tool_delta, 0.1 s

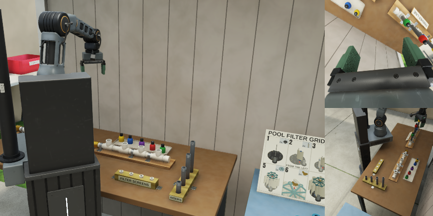R -351 354 1629, 0 100 0, -91 0 -41, 94. Base. Camera 774, 1 31 95, 100 -3 0

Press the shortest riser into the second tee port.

R500499500 B500500447
